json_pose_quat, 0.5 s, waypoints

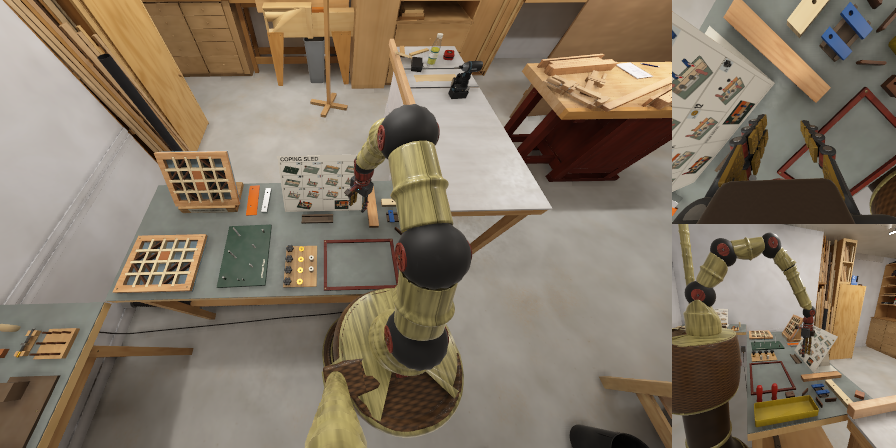R 623 -62 996, 0 0 -100, -84 -54 -1, 54. Base. Camera 46 177 1891, 48 -11 -87, -22 -98 0
{"arm": {"position": [0.623, -0.062, 0.996], "rotation": [0.003, -0.876, 0.482, -0.001], "gripper": 0.054}, "base": [0.000, 0.000, 0.000]}

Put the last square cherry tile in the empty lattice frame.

{"arm": {"position": [0.696, -0.225, 1.000], "rotation": [0.002, -0.877, 0.481, -0.003]}}
